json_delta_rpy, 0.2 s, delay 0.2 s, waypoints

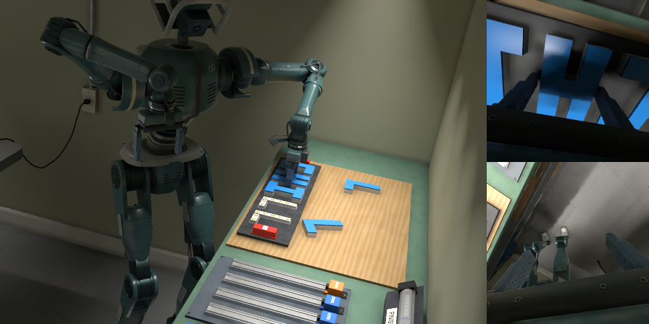R 406 -264 288, 0 0 -100, 0 -100 0, 110. L 277 341 42, -1 1 -100, -65 76 1, 87. Base. Camera 1728 -979 977, -72 55 -42, 55 82 12

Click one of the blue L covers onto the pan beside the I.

{"right": {"position": {"x": 0.0, "y": 0.0, "z": -0.1}}, "left": {"position": {"x": 0.0, "y": 0.0, "z": 15.0}, "rotation": {"roll": 0.0, "pitch": -0.4, "yaw": -0.2}}, "base": {"forward": 0.3, "left": -0.4, "turn_left": 0.0}}
